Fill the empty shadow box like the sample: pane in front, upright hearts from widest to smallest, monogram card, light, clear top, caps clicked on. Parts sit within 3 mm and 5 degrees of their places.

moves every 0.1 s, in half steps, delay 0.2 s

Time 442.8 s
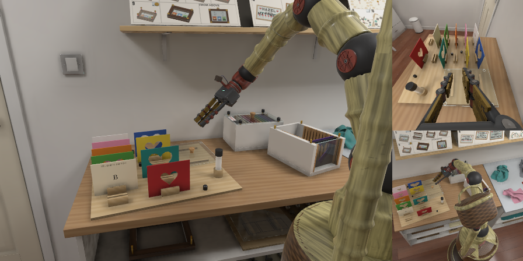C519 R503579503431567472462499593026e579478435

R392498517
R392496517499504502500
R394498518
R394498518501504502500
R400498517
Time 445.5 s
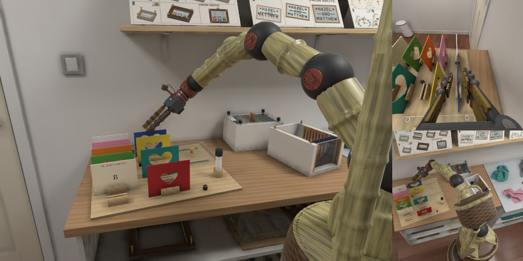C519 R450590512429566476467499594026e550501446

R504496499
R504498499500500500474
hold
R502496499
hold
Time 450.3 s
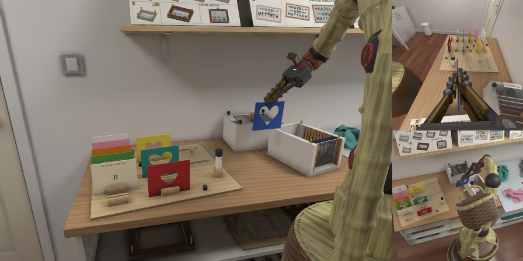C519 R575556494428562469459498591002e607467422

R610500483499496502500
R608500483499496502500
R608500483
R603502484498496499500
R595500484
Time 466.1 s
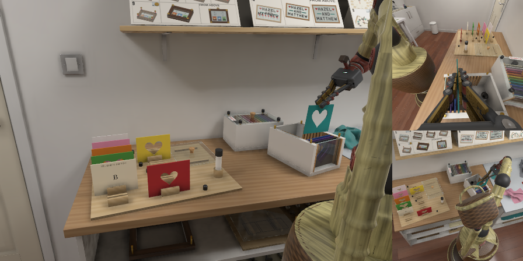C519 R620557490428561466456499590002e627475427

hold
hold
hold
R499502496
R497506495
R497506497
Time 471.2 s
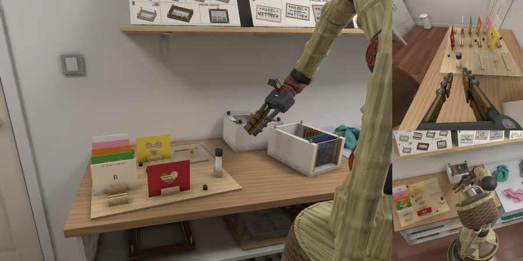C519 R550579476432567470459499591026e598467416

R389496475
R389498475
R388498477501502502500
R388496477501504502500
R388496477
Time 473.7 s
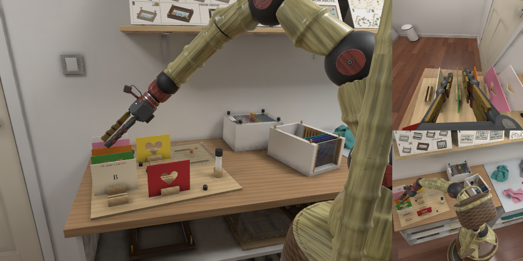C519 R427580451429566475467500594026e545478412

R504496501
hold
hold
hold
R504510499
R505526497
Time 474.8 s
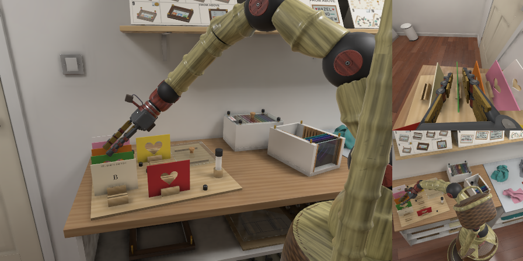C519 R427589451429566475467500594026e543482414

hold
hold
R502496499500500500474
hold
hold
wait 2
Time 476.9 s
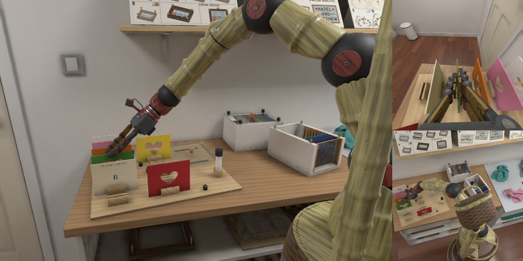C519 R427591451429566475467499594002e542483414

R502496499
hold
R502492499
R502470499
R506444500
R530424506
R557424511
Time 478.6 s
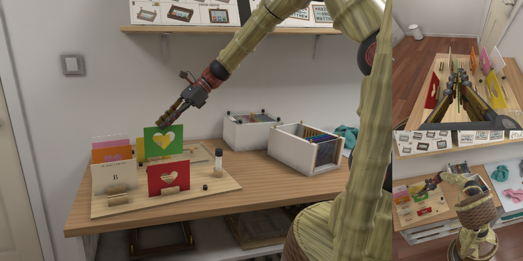C519 R474569461428564474465499594002e571466407

R612480523500496500500
R612478523
R612478523498496499500
R611476525
R611478525498496499500
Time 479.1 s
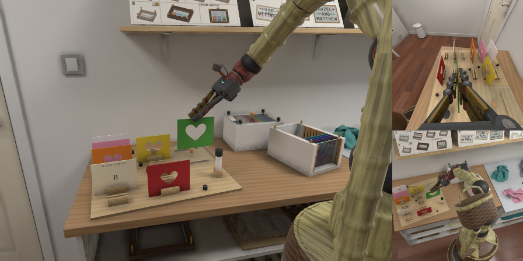C519 R502563468428564473463498593002e583462405

R611478525
R611478525499498502500
R609478524499496502500
R609480524
R609482524
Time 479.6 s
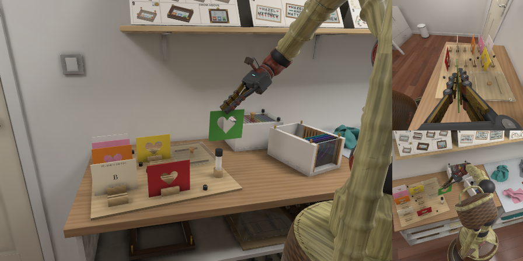C519 R531558474428563471462498592002e592461405

R612486523498496499500
R612486523
R611490525500496500500
R611492525
R610496522499498502500
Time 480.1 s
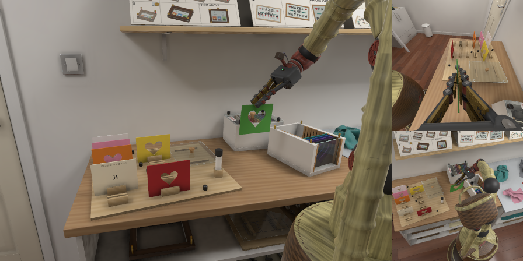C519 R559554481428562469460499591002e601462409

R610498522
R610502522500496500500
R610504522500496500500
R610506522
R610506522500498500500
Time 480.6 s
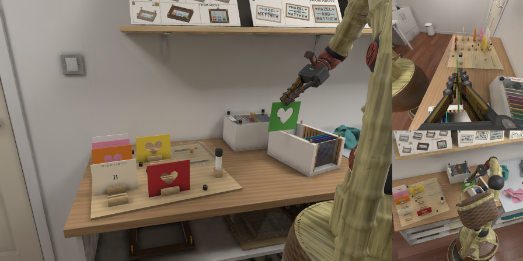C519 R588554487428561468458498591002e611466417

R606506521500496500500
R596506519
R571508514
R546510508
R520506501500498500500
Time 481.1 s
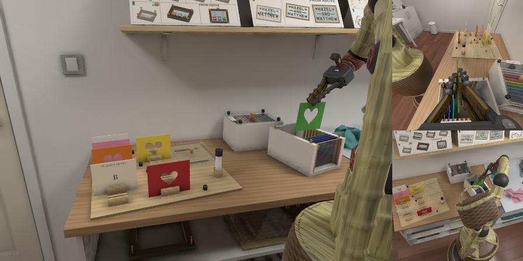C519 R615556493428561466456498590002e624473427

hold
R499498498500500500500
hold
hold
R499500496
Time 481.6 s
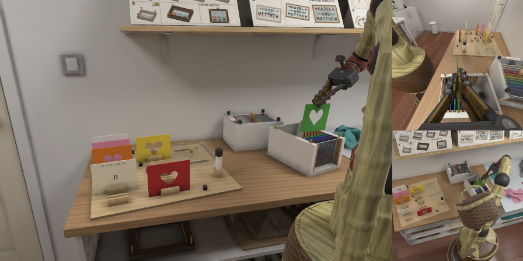C519 R619557494428561466456499590002e627476430

R497504495
R497508497
R499508498
R501506498
R501506498
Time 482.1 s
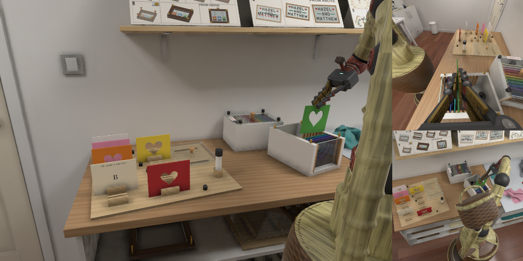C519 R618559494428561466456498590002e627476430

R502506499
R502506499
R502506499501500498500
R501506498
R499506496503500497500
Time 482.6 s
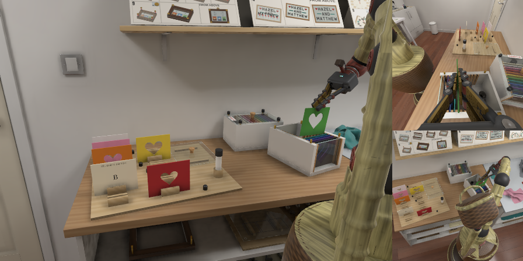C519 R619561494428560465456499590002e628478431

R499506496
R501502498503500497500
hold
hold
R497516497503500495500
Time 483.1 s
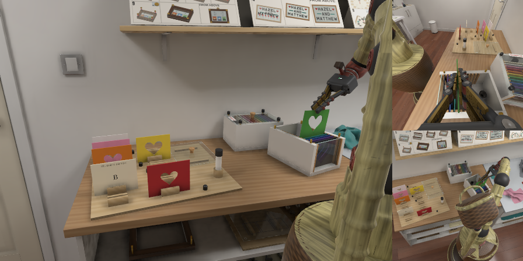C519 R618563494428561466456498590002e628478431

R493536494504500491500
R491552494505500489500
R493560494504500491500
R497566495503500495500
R499566498
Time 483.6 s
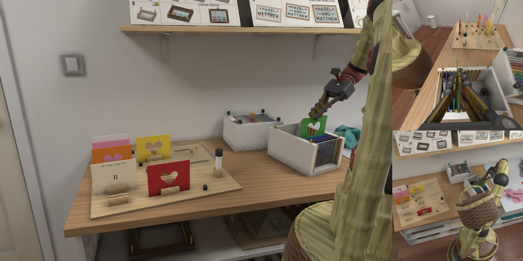C519 R617572493432565467456499590002e627478431

R501554498
R501538498501500498510
R501518498502500499507
hold
hold
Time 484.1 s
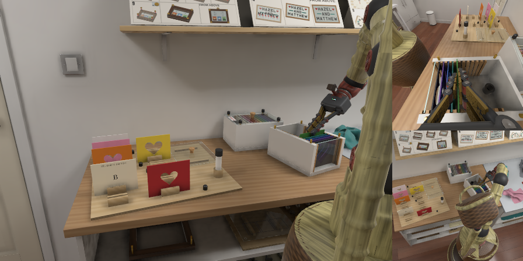C519 R617587493433566467455499590002e628483435

hold
hold
hold
hold
hold
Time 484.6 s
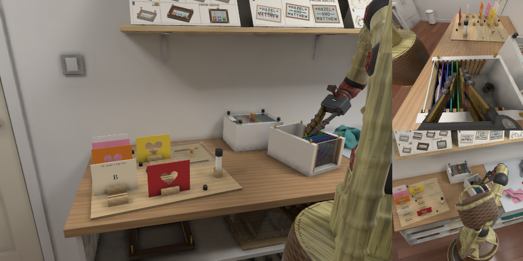C519 R617587494433567468456498590012e628483435

hold
R495496495
hold
hold
hold
R499472498
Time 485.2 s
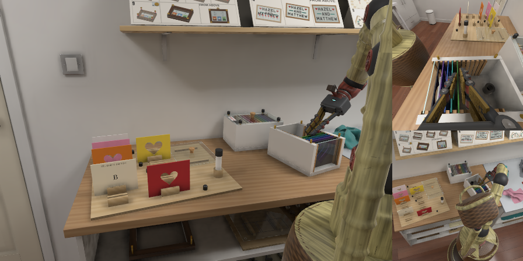C519 R616587493433567468456498590012e628483435

R492448498500500500513
R461442498
R426458497498502499500
R401476499
R393490499500502500500
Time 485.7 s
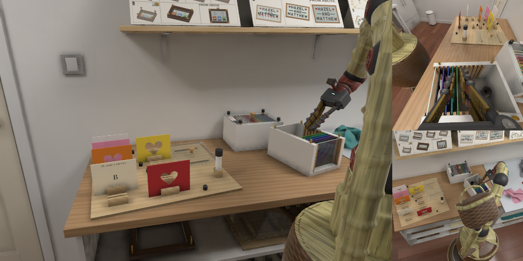C519 R614579493433567468456498590013e625479432

R391498498499504502500
R391498498
R391498498
R388498500502504501500
R388498500
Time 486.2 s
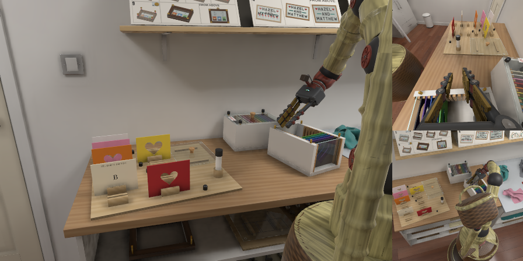C519 R586577494432566469457499591026e613474429

R391498498
R390498500499504502500
R390498500
R391498498501504502500
R391498498502504501500
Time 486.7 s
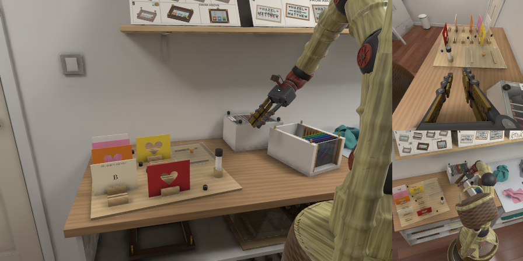C519 R558577494432567470459499591026e601473428

R390498500
R388498500501504502500
R388500500499504502500
R390498500499504502500
R392498503
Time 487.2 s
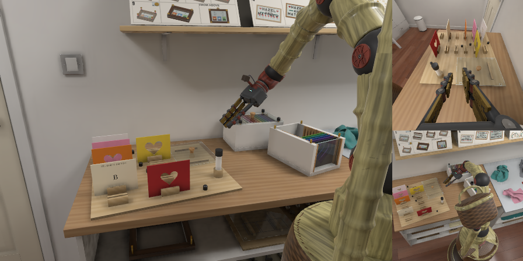C519 R529578495431567471461499592026e589473428

R392498501501504502500
R390498500
R390498500502504501500
R390500500
R392498501501504502500
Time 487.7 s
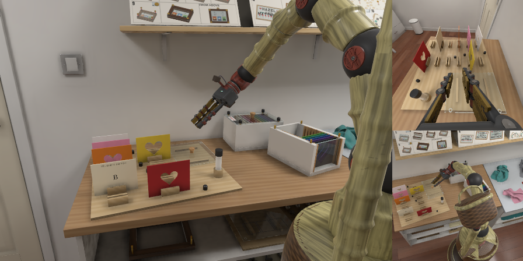C519 R500578495430566473463499593026e577476430

R392498503501506502500
R394498501
R401498501
R411500502499504502500
R433502503
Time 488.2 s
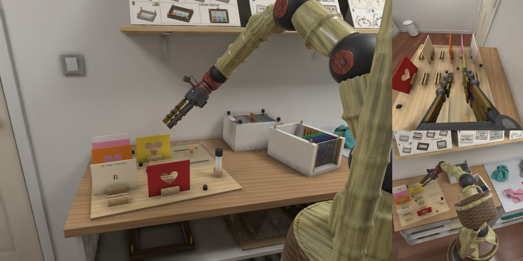C519 R471578496430566475465499594026e564481432

R456506501
R481502501
hold
R504496501
hold
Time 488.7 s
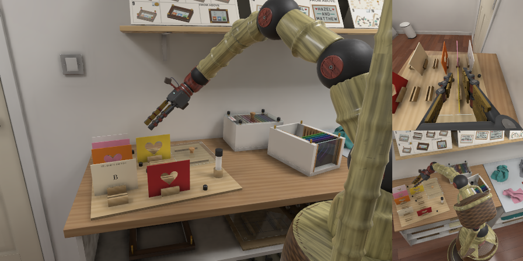C519 R455580496429566475467500594026e556486434

hold
hold
R504496501
R506496502
hold
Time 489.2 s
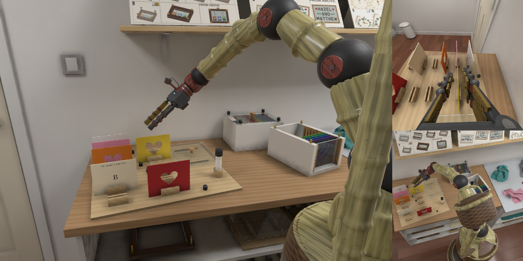C519 R455580496429566476467499594026e556486434

hold
hold
R502510499
R502526499
R503540497
R503542497
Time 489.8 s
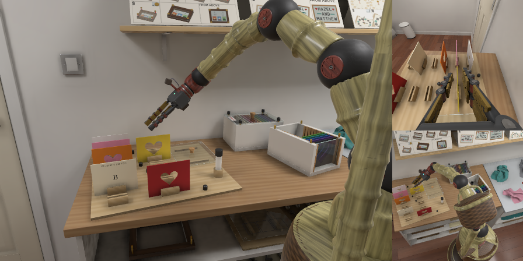C519 R455581496429566476467499594026e556487434

R502536499
R502524499
R502510499
hold
hold
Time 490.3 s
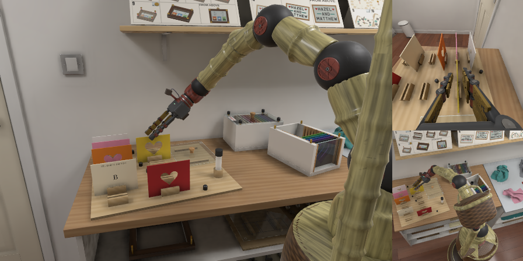C519 R455591496429566476467500594026e554491437

R504496499500500500474
hold
hold
hold
hold
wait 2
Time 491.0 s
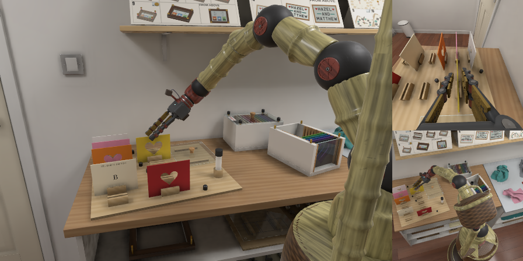C519 R455591496429566476467499594019e554491437

hold
hold
hold
hold
hold
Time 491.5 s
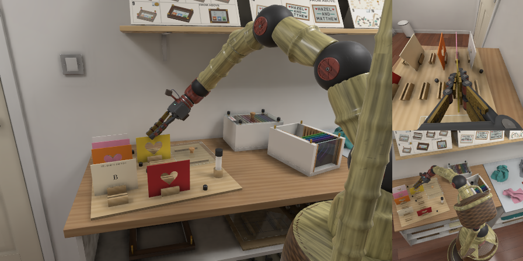C519 R455591496429566476467499594002e554491437

R502470499
R506442500
R529422499
R558424499
R587440500499498502500
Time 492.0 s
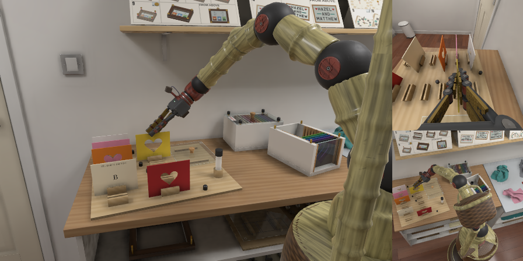C519 R455586496429566476467499594002e555489435

R605460503499496502500
R613472503
R613472503498496501500
R614474499
R614474499498496499500
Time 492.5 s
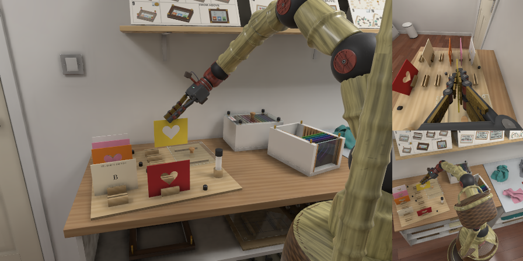C519 R477573496428565475467498594002e568478430

R614474499500494500500
R614472501
R614474501498496499500
R614474501498496501500
R614474501
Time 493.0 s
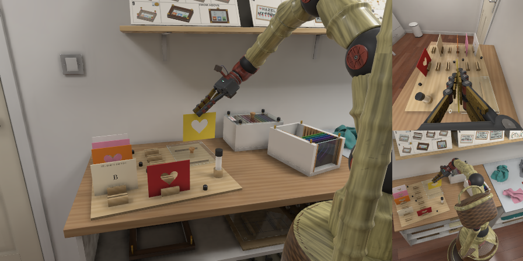C519 R506567496428564473464498593002e582472426

R614472501499496502500
R614472501
R612474500498496499500
R612476500498496499500
R612478500498494501500
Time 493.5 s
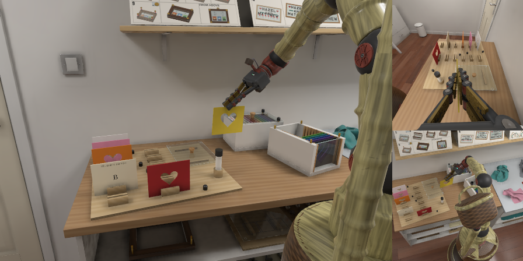C519 R535560497427563472462498593002e594469423

R612480500
R614484501500496500500
R614486499500496500500
R614492499
R614498499498496499500
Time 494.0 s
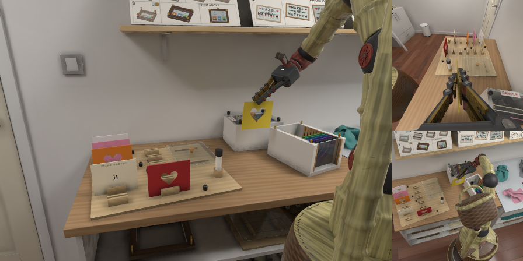C519 R564555497428562469460498592002e604469423

R614500499499496502500
R612504500499496502500
R612506498
R608506499500496500500
R601506500
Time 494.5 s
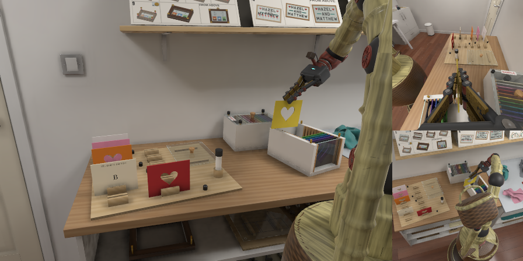C519 R594555497428561467458498591002e616472427

R575510499
R546512498498498499500
R519508497
R505502497
hold
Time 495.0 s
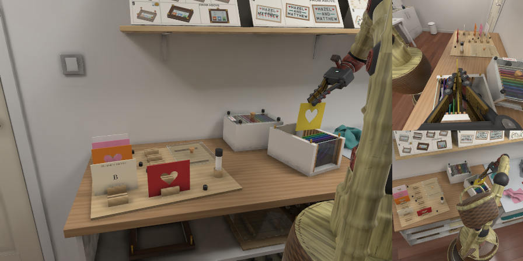C519 R616557498428560466456498590002e626477432

hold
hold
hold
R497496495
hold
hold
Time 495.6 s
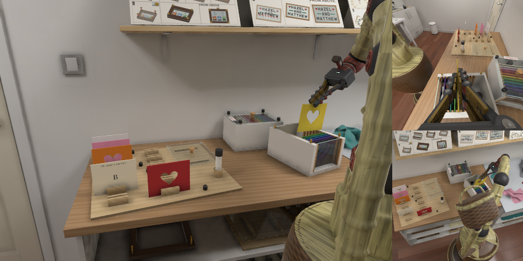C519 R617558498428560465456499590002e627478432

hold
hold
R499498498
R499502498
R499506496
R499508496
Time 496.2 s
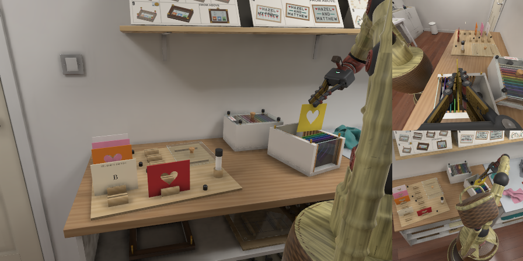C519 R617558497428560465456499590002e627478432

R501506498
R501506498
R501506498
R502506499
R502506499
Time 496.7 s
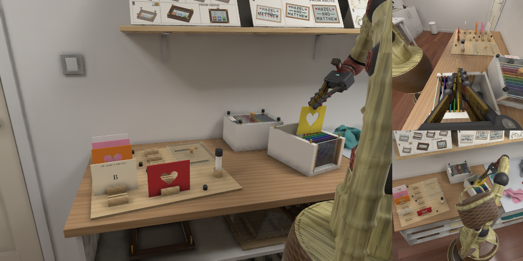C519 R617561498428560465456499590002e627479433

R501506498502500499500
R499506496
R499506496503500497500
R499504498
hold
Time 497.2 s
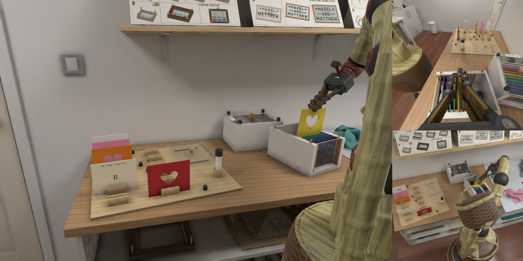C519 R617563497428561466456498590002e627479433

R501498498
hold
hold
R497514497503500495500
R493536494504500491500
R491552494505500489500
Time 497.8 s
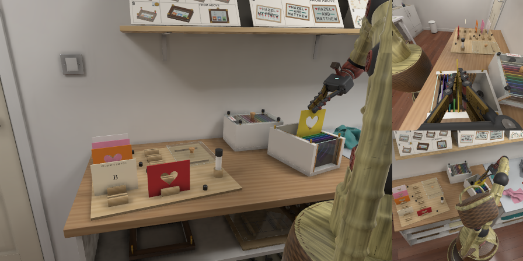C519 R617564497429561466456498590002e627479433

R493560494504500491500
R495566497
R499566498
R499554498
R499538498500500500510
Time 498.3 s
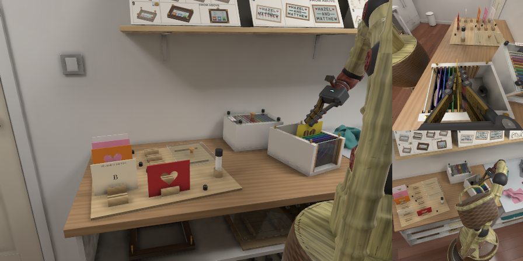C519 R615580497433566467456499590002e626481435

R499518496500500500507
hold
hold
hold
hold
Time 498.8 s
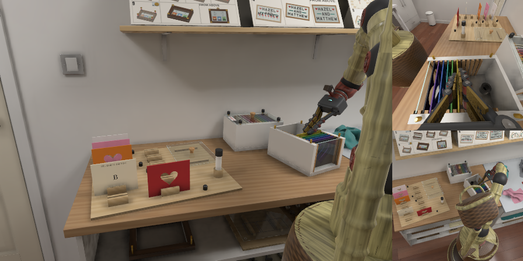C519 R615587497432566467456499590006e628485438

hold
hold
R499472498
R493448496500500500513
R463442492
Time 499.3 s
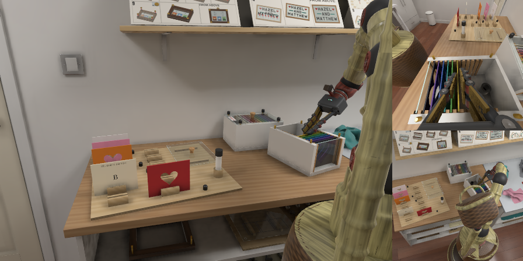C519 R615587497432566467456499590012e628485438

R427458485
R401476484500502500500
R393490482
R392496480500502500500
R393498480
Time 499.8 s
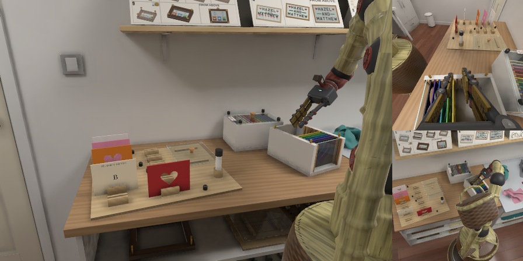C519 R599577494432566468456499590026e620477432

R392498480502504501500
R391498482
R392498480
R391498482499502502500
R391498482499504502500
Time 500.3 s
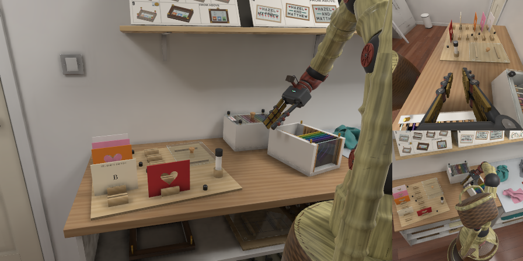C519 R571577490432567469458499591026e607472426

R391498482
R392498480
R392498480502504501500
R391498482
R391496482499504502500
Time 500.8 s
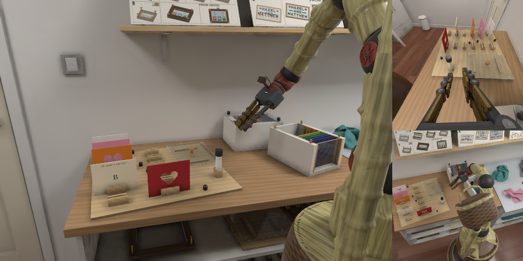C519 R543578486432566470459499591026e596470422

R391498482
R391498482
R391498482501504502500
R393498482
R393498480
